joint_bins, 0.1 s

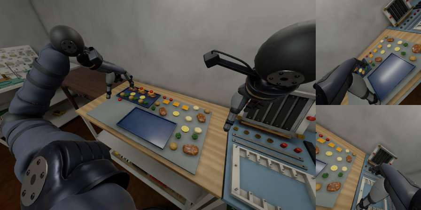R joints 119 14 -84 109 84 -96 94, 439 36 327, 0 0 -100, 100 0 0, 96, tips 15 -12 123, 21 106 124, 4 106 125, -13 107 122, -28 104 102. L joints -51 73 99 128 97 -98 20, 314 437 313, 0 -1 -100, -100 2 0, 96, tips 15 12 123, 23 -106 124, 6 -106 125, -10 -40 66, -21 -39 60. Torso joints 658. Base. Camera 115 56 560, 59 50 -63, 65 -76 0

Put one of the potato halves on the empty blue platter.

128 128 128 128 128 128 128 255 128 128 128 128 128 128 128 128 128 128 128 128 128 128 128 133 128 122 129 127 130 128 255 128 128 128 128 128 128 128 128 128 128 128 128 128 128 128 128 128 128 128
